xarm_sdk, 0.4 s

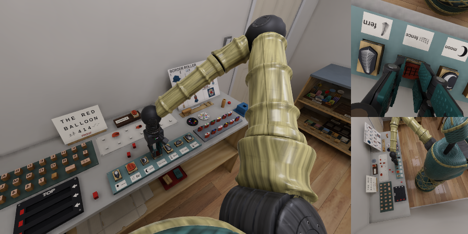R 550 -288 52, 0 0 -100, 13 99 0, 23. Base. Head -40 40. Camera 116 -56 682, 59 -49 -65, -64 -77 0
arm.set_servo_cartesian([550.3, -287.9, 51.8, 179.9, 0.1, 172.7])
arm.set_gripper_position(176)
base.move(0.0, 0.0, 0.0)
head.move(-39.9, 40.1)

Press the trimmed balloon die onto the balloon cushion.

arm.set_servo_cartesian([571.9, -290.9, 56.4, 179.2, 2.2, 157.6])
arm.set_gripper_position(449)
